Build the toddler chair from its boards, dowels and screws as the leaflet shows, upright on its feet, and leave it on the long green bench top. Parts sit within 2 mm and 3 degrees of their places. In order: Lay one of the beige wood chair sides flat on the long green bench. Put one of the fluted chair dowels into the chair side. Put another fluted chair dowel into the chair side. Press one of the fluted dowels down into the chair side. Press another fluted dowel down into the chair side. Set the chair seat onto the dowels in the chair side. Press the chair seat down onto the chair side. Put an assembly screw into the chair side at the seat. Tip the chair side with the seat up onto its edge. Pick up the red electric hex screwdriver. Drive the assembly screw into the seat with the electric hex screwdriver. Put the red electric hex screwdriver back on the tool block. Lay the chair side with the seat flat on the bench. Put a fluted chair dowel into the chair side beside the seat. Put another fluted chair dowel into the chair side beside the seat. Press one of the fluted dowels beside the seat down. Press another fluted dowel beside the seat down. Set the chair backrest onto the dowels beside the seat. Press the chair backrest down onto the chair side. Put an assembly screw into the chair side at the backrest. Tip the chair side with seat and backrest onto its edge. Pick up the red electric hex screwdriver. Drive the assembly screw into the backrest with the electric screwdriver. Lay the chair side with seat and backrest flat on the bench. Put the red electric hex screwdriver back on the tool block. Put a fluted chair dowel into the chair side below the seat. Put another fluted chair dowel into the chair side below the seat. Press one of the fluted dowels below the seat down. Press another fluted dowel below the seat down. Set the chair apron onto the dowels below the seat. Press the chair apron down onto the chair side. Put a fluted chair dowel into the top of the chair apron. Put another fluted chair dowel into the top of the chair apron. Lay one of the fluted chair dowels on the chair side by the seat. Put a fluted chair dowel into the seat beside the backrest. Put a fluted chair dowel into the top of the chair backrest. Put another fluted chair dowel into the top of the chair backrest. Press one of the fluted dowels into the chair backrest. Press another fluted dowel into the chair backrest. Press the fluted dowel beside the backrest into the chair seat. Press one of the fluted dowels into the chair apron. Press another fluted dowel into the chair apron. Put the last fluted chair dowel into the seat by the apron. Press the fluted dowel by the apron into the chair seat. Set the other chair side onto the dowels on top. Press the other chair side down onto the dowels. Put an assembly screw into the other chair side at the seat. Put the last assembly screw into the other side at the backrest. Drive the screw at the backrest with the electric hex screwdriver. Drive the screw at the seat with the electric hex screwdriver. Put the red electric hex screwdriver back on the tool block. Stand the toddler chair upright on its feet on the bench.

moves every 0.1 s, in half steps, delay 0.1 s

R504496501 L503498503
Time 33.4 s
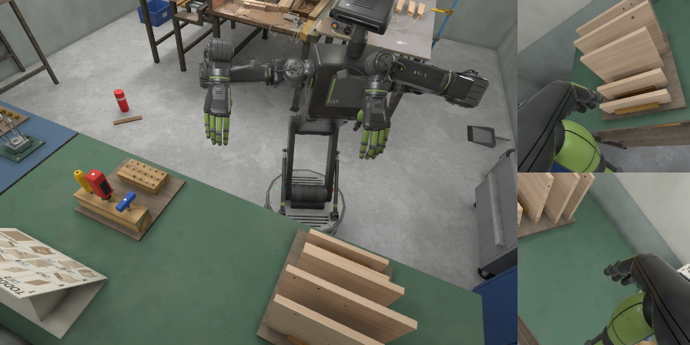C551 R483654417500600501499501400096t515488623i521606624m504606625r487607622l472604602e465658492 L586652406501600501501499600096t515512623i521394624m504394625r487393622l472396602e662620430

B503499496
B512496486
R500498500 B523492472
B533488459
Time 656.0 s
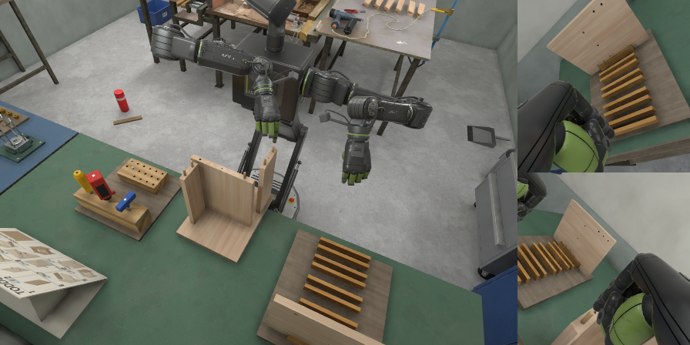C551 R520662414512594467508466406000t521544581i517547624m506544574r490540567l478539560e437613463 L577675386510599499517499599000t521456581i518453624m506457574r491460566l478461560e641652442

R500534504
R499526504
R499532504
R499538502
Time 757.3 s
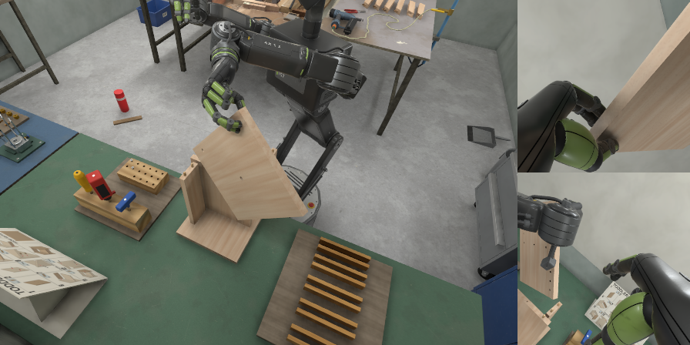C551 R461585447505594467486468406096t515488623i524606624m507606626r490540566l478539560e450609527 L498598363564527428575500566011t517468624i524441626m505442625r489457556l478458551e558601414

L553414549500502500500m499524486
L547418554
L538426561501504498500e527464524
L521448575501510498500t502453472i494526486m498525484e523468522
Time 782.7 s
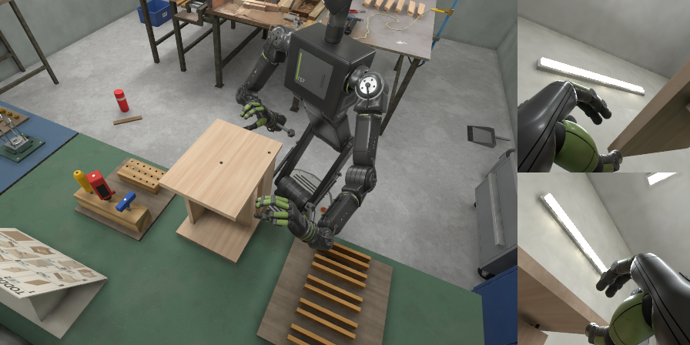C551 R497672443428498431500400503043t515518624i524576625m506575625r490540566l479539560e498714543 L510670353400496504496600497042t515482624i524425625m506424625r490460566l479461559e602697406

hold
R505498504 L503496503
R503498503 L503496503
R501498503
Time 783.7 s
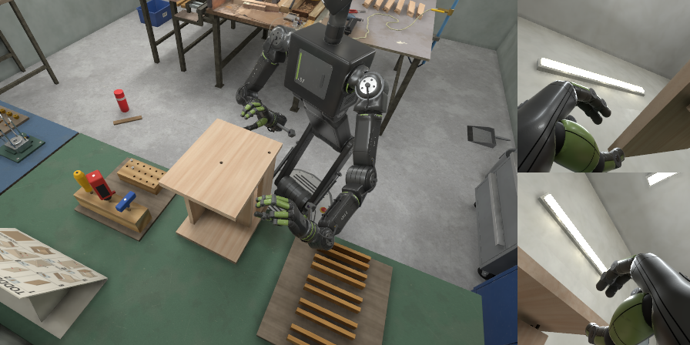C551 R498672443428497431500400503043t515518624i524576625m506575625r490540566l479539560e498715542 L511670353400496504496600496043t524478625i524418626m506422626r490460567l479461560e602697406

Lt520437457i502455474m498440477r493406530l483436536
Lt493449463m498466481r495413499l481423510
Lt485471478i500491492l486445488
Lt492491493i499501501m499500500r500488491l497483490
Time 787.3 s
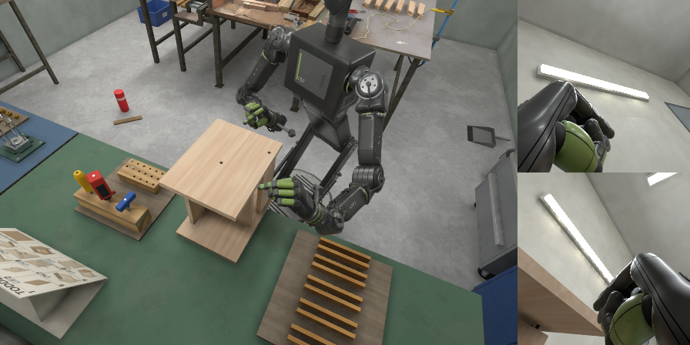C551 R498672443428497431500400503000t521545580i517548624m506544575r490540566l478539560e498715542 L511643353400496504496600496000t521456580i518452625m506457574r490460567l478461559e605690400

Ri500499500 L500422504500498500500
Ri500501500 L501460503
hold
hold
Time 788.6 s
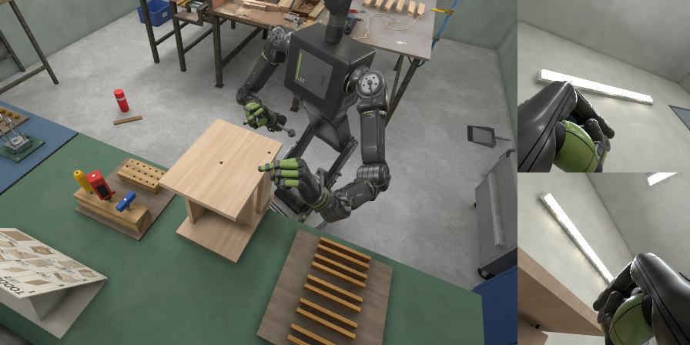C551 R498672443428497431500400503000t521544580i518548625m506544575r490540566l478539560e498715542 L510628353400496504496600497000t521456580i518452625m506457574r490460567l478461559e605683396

L492474499504494506500e491492496
L485458494505492509500e488482491
L480444492509488510500e486476488
L474436490514484508500e484474487
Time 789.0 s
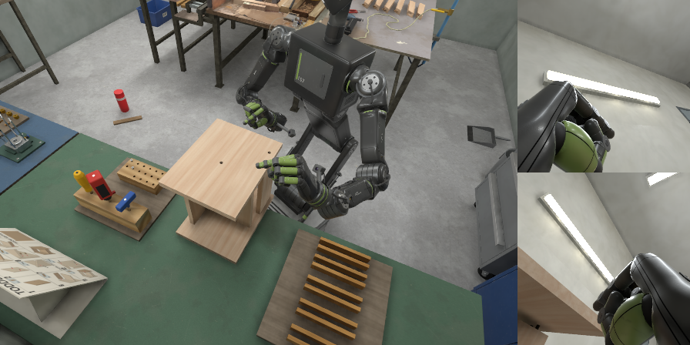C551 R498672443428497431500400503000t521544580i518548625m506544575r490540566l478539560e498714542 L508623352400492500492600499000t521456580i518452625m506457574r490460567l478461559e604681395

L468434489517482505500e482468486
L459438490520482499500e478460485
L451448493523482492500e478456485
L444464499525484482500e480454485
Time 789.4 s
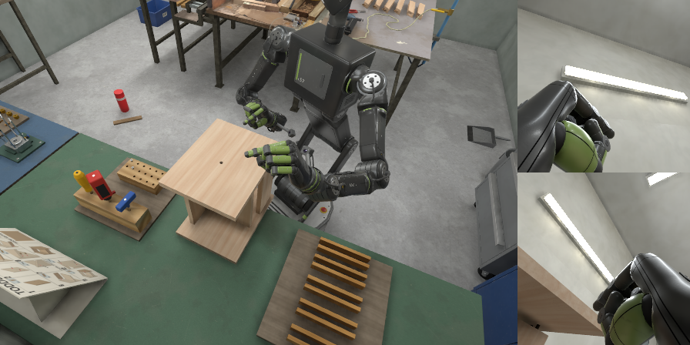C551 R498672443428497431500400503000t521544580i518548625m506544575r490540566l478539560e498715542 L501610349401490487489599510000t521456580i518452625m506457574r490460567l478461559e600674392

L440480510524488473500
L436496524521492463500e481448488
L439512538518496455500e485446490
L445530551512502449500e488446491
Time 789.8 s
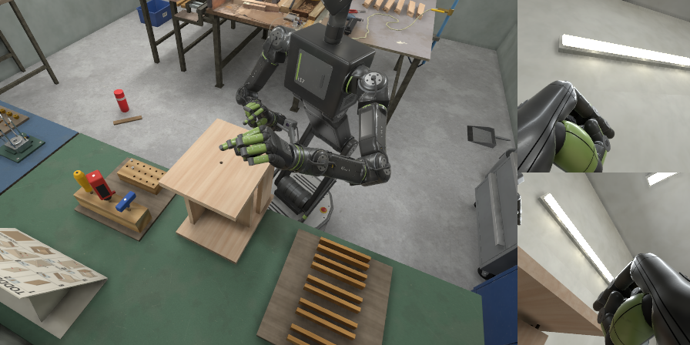C551 R498672443428497431500400503000t521544580i518548625m506544575r490540566l478539560e498715542 L488606349403512479506596527000t521456580i518452625m506457574r490460567l478461559e596664389

L455540559509508445500e488448493
L468544565505512446500e491452494
L480544565501514449500
L492542562499514454500
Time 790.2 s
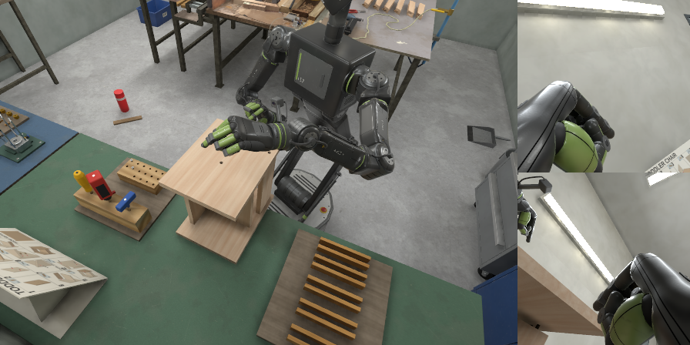C551 R498672443428497431500400503000t521544580i518548625m506544575r490540566l478539560e498715542 L478617361414550485543584532000t521456580i518452625m506457574r490460567l478461559e594653387

L500534554498514462500
L503526542499512471500
L503516529499508482500
L502508516499504491500
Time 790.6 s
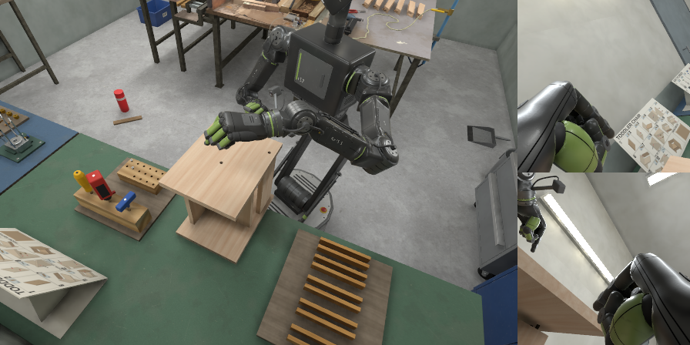C551 R498672443428497431500400503000t521544580i518548625m506544575r490540566l478539560e498715542 L478626372431572492568569525000t521456580i518452625m506457574r490460567l478461559e593647387

L501498507499502497500
L501496503
hold
hold
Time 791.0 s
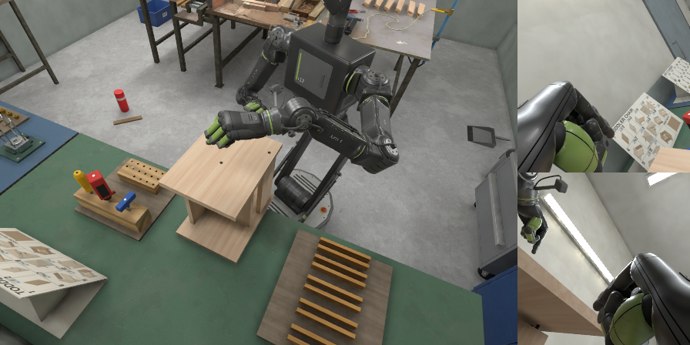C551 R498672443428497431500400503000t521544580i518548625m506544575r490540566l478539560e498715542 L478627374434574493572566523000t521456580i518452625m506457574r490460567l478461559e593646387

hold
R499458502 L481536516503496486500e481494503
R499416504e490492470 L461574527507494473500
R499398504e489492457 L451590532509492467500
R499402504501500498500e492492449 L451592530507492466500
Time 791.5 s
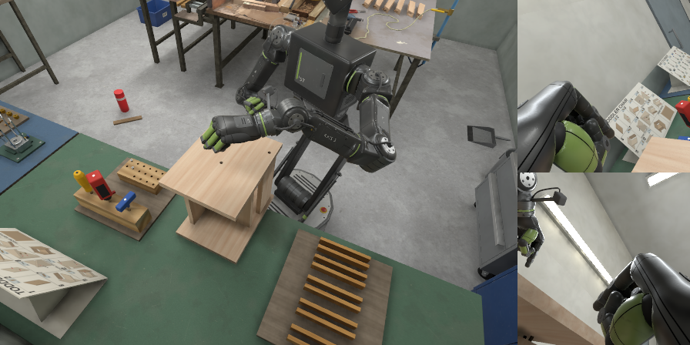C551 R498663443428497431501400503000t521544580i518548625m506544575r490540566l478539560e497714540 L475635377441581494577558527000t521456580i518452625m506456574r490460567l478461559e589646388

R500400504e495486444 L453588531507492466500
R500402504e492480439 L458584529508492469500
R501400503e491474432 L475550520503494482500
R501408503e491470432 L494514509500498494500
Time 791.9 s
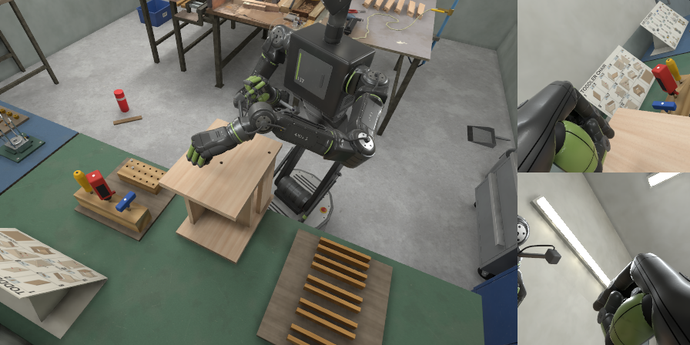C551 R498642443428498431500400503000t521544580i518548625m506544575r490540566l478539560e496711527 L465656382463593497587535535000t521456580i518452625m506456574r490460567l478461559e576646392

R505442504 L504498501
R505478504 L504496501
hold
R499500504500500500500
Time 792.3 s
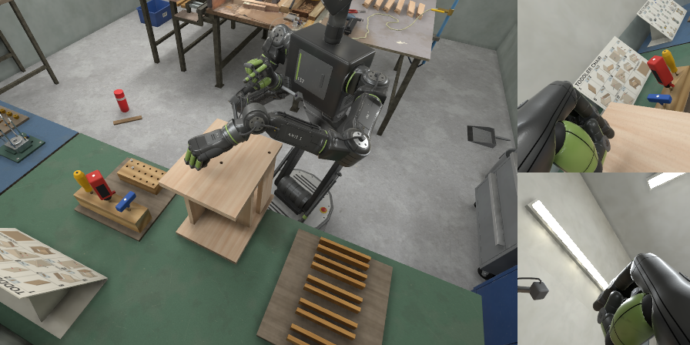C551 R498629443428498431500400503000t521544580i518548625m506544575r490540566l478539560e495707518 L465658383466594497588533536000t521456580i518452625m506456574r490460567l478461559e574646393

hold
hold
hold
R499498502 L502498501
hold
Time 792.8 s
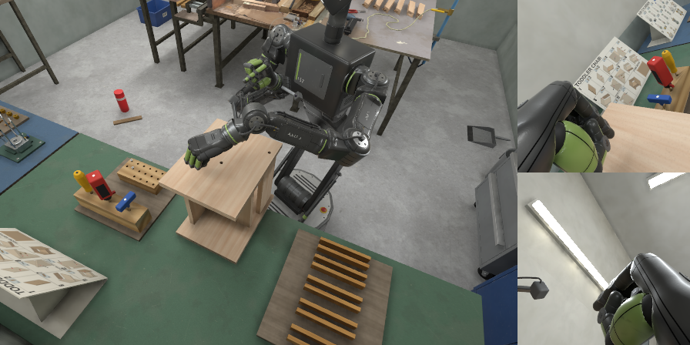C551 R498629443428498431500400503000t521544580i518548625m506544575r490540566l478539560e495707518 L464658383466594497588533535000t521456580i518452625m506456574r490460567l478461559e574646393

R499498502 L502498501
hold
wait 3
R504496501497498501500
R508490497494494504500
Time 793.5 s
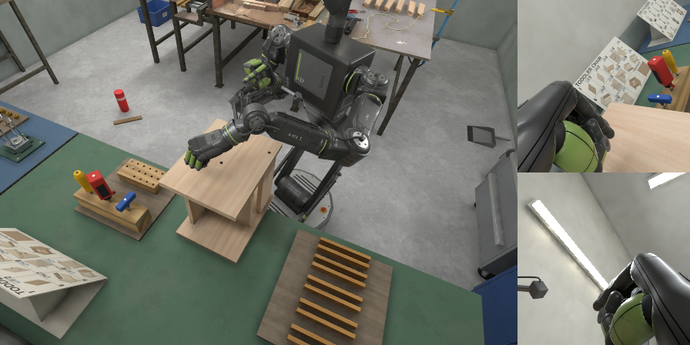C551 R498629443428498431500400503000t521544580i518548625m506544575r490540566l478539560e495707518 L465658383466594497588533535000t521456580i518452625m506456574r490460567l478461559e575646393

R509484493493492506500
R514480491491488507500e479484498
R520476489486482509500e475480498
R526472484485478511500e472478500
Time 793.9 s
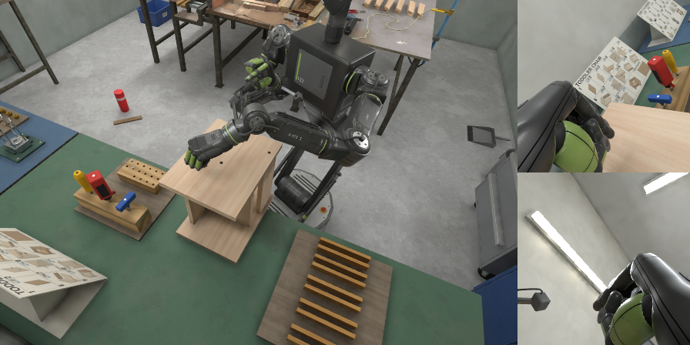C551 R500626441432492427504400508000t521544580i518548625m506544575r490540566l478539560e493705517 L465658383466594497588533535000t521456580i518452625m506456574r490460567l478461559e575646393

R535466482485474516500e470474494
R546462482483468521500e466468493
R555464481482464523500e464464494
R562466480486458524500e464458492
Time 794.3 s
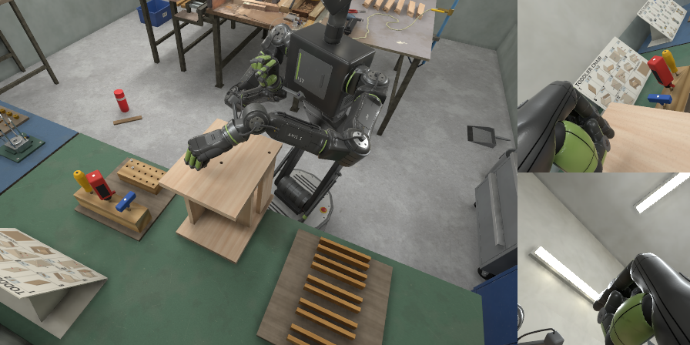C551 R508619436450476417512403521000t521544580i518548625m506544575r490540566l478539560e486699516 L465658383466594497588533535000t521456580i518452625m506456574r490460567l478461559e575646393

R567474477491456527500e462456493
R570484476497454529500e459452494
R571494474504450532500e461446495
R566506470513450531500e460442497
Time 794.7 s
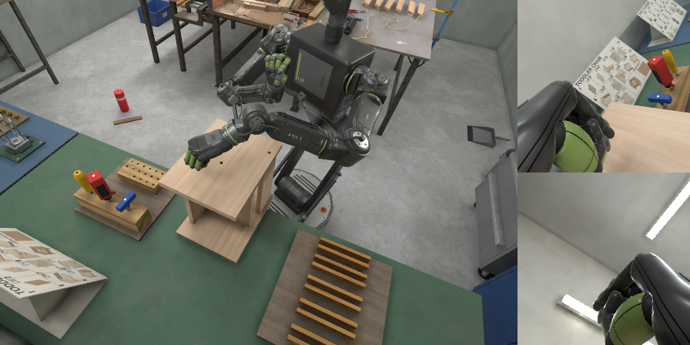C551 R523614430484463408521408533000t521544580i518548625m506544575r490540566l478539560e479690514 L465658383466594497588533535000t521456580i518452625m506456574r490460567l478461559e575646393

R558520467520454530500e462438498
R548532466529458531500e463434500
R534540464537464530500e464430503
R516548461545470527500e465428506
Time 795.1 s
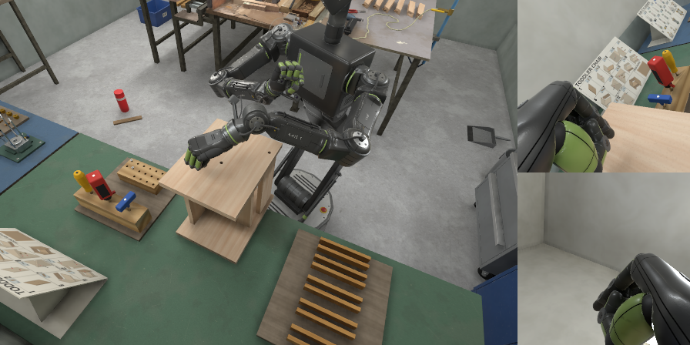C551 R537618423523478405531409528000t521544580i518548625m506544575r490540566l478539560e471677514 L465658383466594497588533535000t521456580i518452625m506456574r490460567l478461559e575646393

R497552460551478523500e468426509
R478552459557490519500e475428507
R457548461559500513500e475424514
R439542465557510508500e477428514
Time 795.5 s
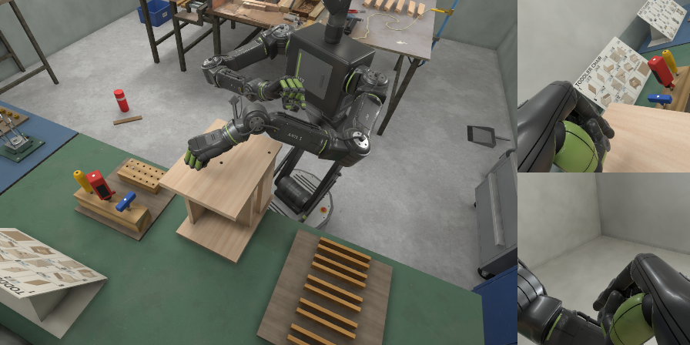C551 R537631413538519409544410500000t521544580i518548625m506544575r490540566l478539560e465663515 L464658383466594497588533535000t521456580i518452625m506456574r490460567l478461559e575646393

R423532467554518505500e484436513
R412520471552528499500e487428516
R402512476547536495500e490430520 Le495504502
R395498484538540492500e494432521
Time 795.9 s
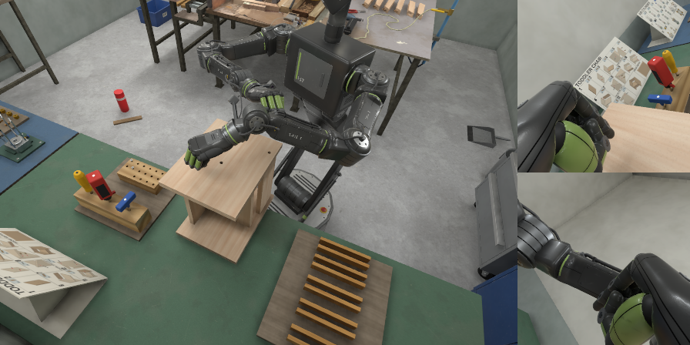C551 R520641406527555421543420459000t521544580i518548625m506544575r490540566l478539560e461648518 L464658383466594497588533535000t521456580i518452625m506456574r490460567l478461559e575646393

R397490489532542491500e497440518 Le497496503
R400490492526546493500e500450511
R405478496519546497500e503448510
R409478500514546497500e505454509
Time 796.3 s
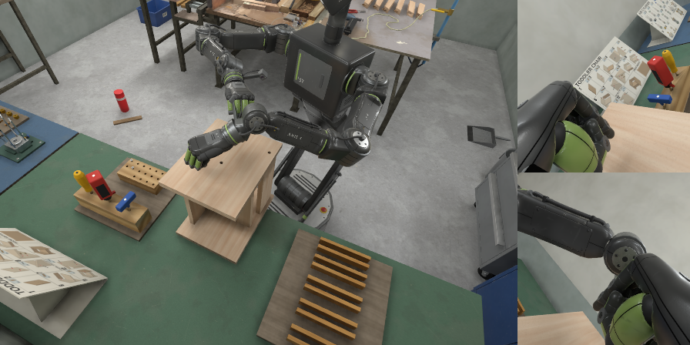C551 R496640403507572431520431430000t521544580i518548625m506544575r490540566l478539560e460635522 L464657383466594496587533535000t521456580i518452625m506456574r490460567l478461559e575645393

R414470504509544495500e506462507
R423466508504540495500e505466509
R433466512500534496500e505468509
R445468513497528497500e504476506
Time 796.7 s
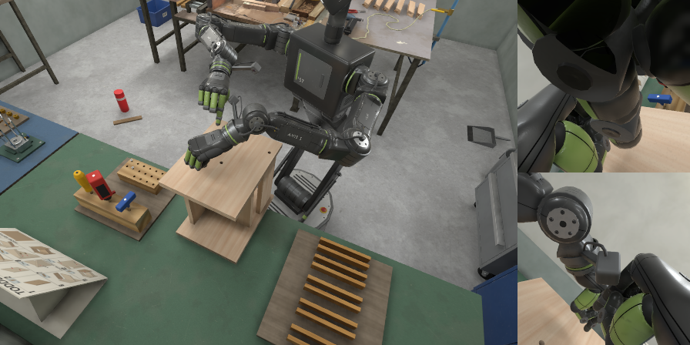C551 R476635404489577438493437423000t521544580i518548625m506544575r490540566l478539560e461626525 L464658383466594497588533535000t521456580i518452625m506456574r490460567l478461559e575646393

R457472511496522499500e504484501
R471480508498518499500e504488500
R484486507498512499500e503492499
R497492503
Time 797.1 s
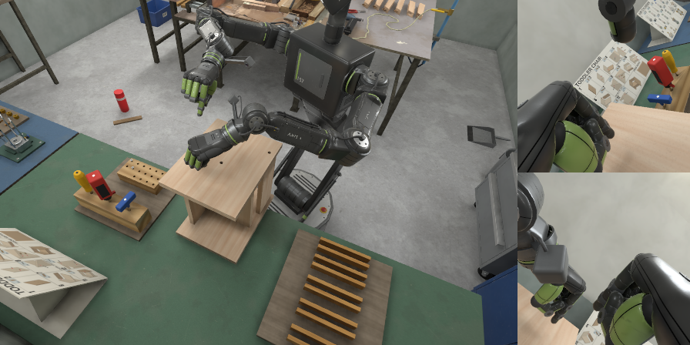C551 R465629406479576439478436427000t521544580i518548625m506544575r490540566l478539560e462622526 L464658383466594497588533535000t521456580i518452625m506456574r490460567l478461559e575646393

hold
hold
hold
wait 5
R488526487510494496500
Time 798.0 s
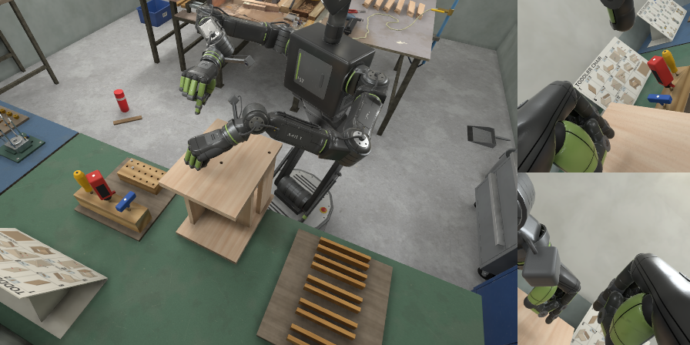C551 R465629406478576439477435427000t521544580i518548625m506544575r490540566l478539560e462621526 L464658383466594497588533535000t521456580i518452625m506456574r490460567l478461559e575646393

R471554469519490490500
R464564462522488487500
R464564462522488487500
R465562464522488489500
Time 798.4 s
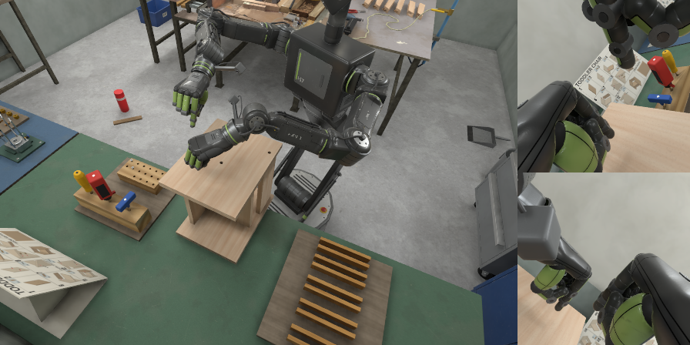C551 R460639401487584447478446419000t521544580i518548625m506544575r490540566l478539560e463622521 L464658383466594497588533535000t521456580i518452625m506456574r490460567l478461559e575646393

R465562464522488489500
R465562464522490489500
R470560468520490489500
R483538483512492492500
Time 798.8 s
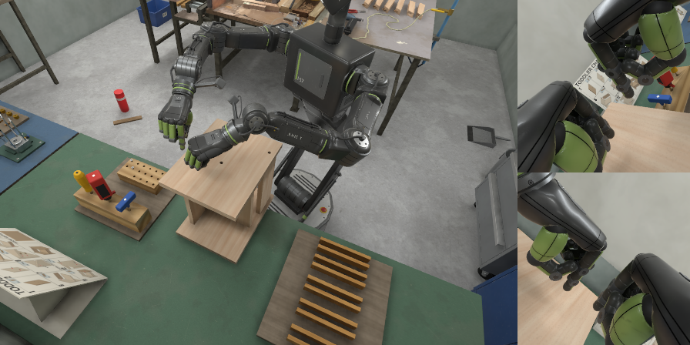C551 R452653393499592461482462409000t521544580i518548625m506544575r490540566l478539560e468629507 L464658383466594497588533535000t521456580i518452625m506456574r490460567l478461559e575646393

R495514496
hold
R501496507
R501500507
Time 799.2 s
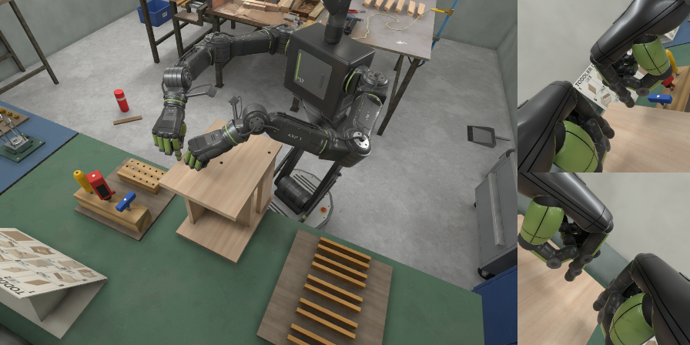C551 R450658390505594466484467407000t521544580i518548625m506544575r490540566l478539560e471633501 L465658383466594497588533535000t521456580i518452625m506456574r490460567l478461559e575646392

R502520505
R500542504 L501504503
R500548506 L500528504
R502542505 L500554504
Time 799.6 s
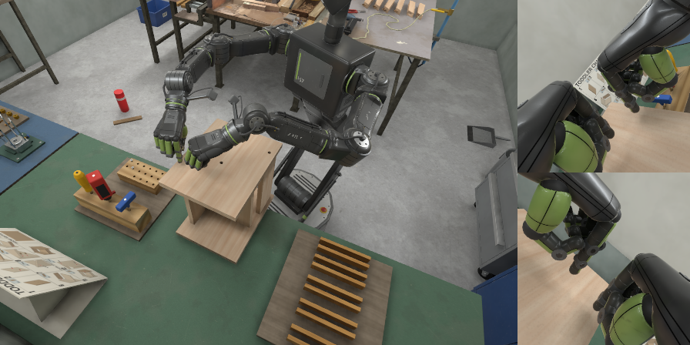C551 R450663390504594466484467407000t521544580i518548625m506544575r490540566l478539560e470636502 L465658383466594497588533535000t521456580i518452625m506456574r490460567l478461559e575646392

R504542506 L500564504
R503556503 L501558503
R503560503i500498499 L501550503
R504562501 L499552502
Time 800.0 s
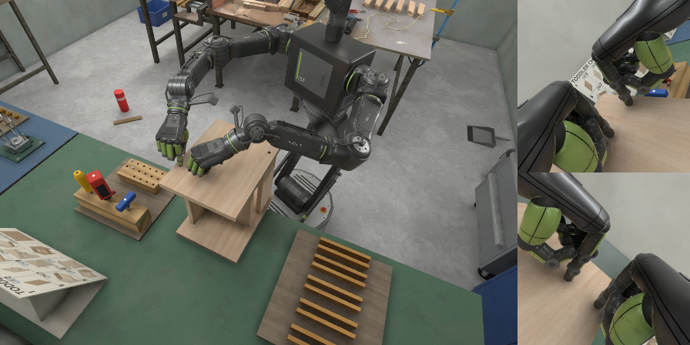C551 R450666391503593463484464408000t521544580i517551626m506544575r490540566l478539560e469639503 L465667384464593496587535535000t521456580i517451625m506456574r490460567l478461559e577652392

R504564501e498514506 L497556503
R504568501 L495558502
R492506493501500498500i501493498 L490506492501500498500i501506498
R491504490503500499500 Li501507498
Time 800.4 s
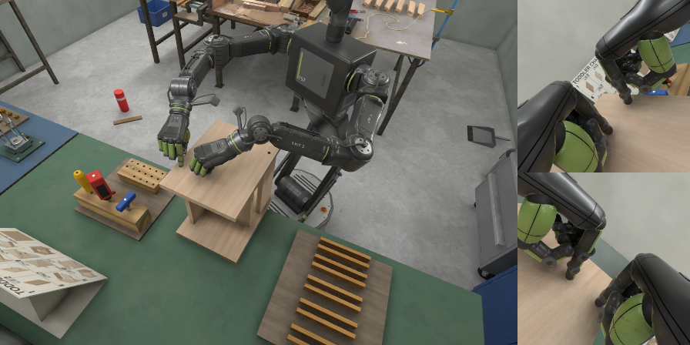C551 R451667393503592461483462409000t521544580i516555626m506544575r490540566l478539560e467640505 L466667385462592495586538535000t521456580i516446626m506456574r490460567l478461559e578653392

Ri501492497 Li501507498
Ri500496499 Li501505498
Ri500497499 Li500501500
R506506507i500497499 L509504504
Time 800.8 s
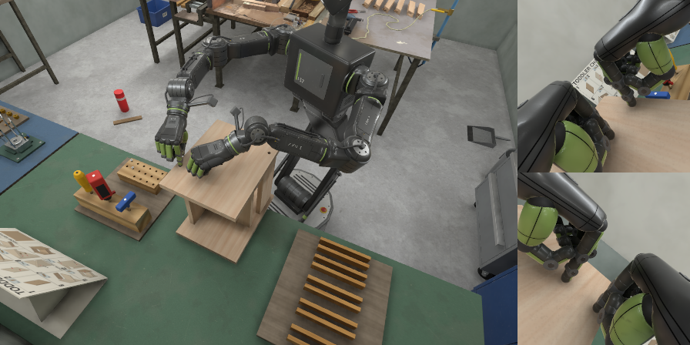C551 R450667391503592461483462409000t521544580i518546624m506544575r490540566l478539560e468639505 L464667383462592495586537535000t521456580i518454624m506456574r490460567l478461559e577653392

R533490515i500497499 L533490513
R565476526i500497499 L560476522i500503499
R592476535500498500500 L585474530
R602484541i500501500 L597482537i500498501e577496479
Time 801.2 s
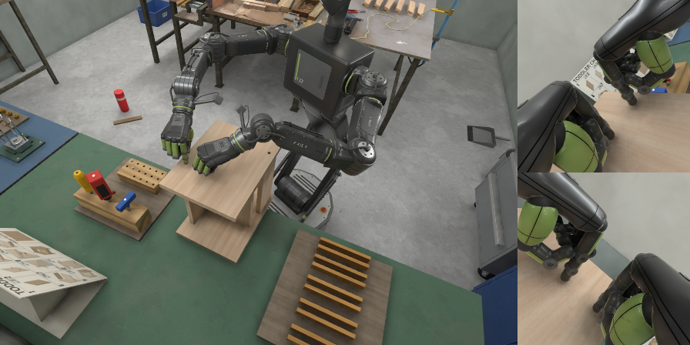C551 R455665393503592462483463409000t521544580i518545624m506544575r490540566l478539560e466636509 L470665385463593495586536535000t521456580i518455624m506457574r490460567l478461559e583653390

R604494542i500502501 L599492538
R601496538 L595494536
R598500535 L594496535
R597498537i499502501 L595494538
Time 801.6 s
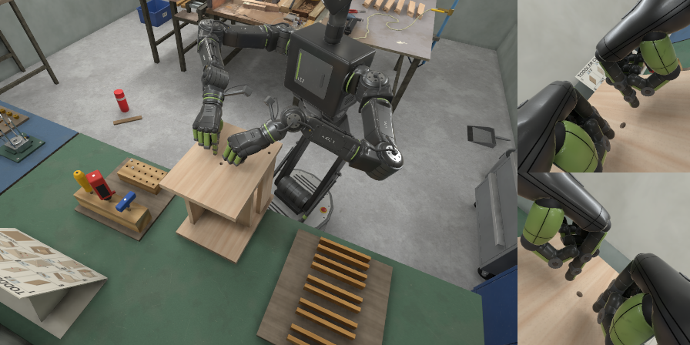C551 R477663401502592462483463409000t521544580i518546624m506544575r490540566l478539560e463629516 L491663393462592495586537535000t521456580i518453624m506457574r490460567l478461559e601653386

R598498539501498498500e503490499 L597492539
R597498539e505490493 L593494537
R582510533e505500487 L584502534
R558524523e503512486 L569514528
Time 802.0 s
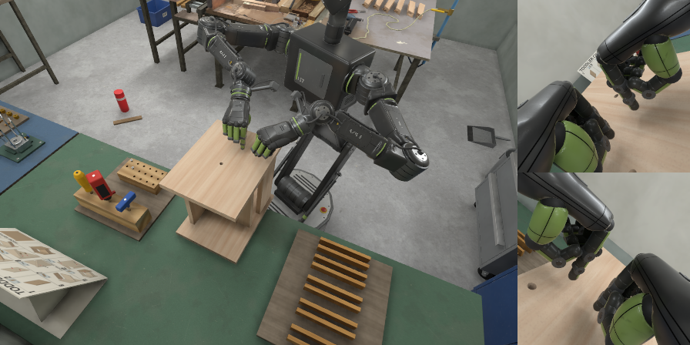C551 R498663409503592462483463409000t521544580i517548625m506544575r490540566l478539560e463627517 L512663400463593495586537535000t521456580i518453624m506457574r490460567l478461559e619652386

R529542514e501524487 L539532516
R508548507 L512544507
R503550508507498499500i500498499 L500534506501502496500
R502552505512498498500i500498499 L499532508506502491500i499499500
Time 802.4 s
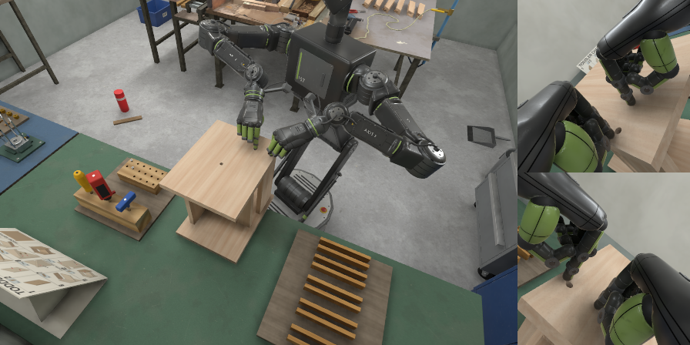C551 R506667412502591460483461410000t521544580i517551625m506544575r490540566l478539560e463630515 L521667403462592494586538535000t521456580i518453624m506457574r490460567l478461559e630652389

R496500494500500500500i501493498 L495500496500500500500
R496498490i502489497 L492498493
Ri502490497 Li500501500
Ri500498499 Li500498501
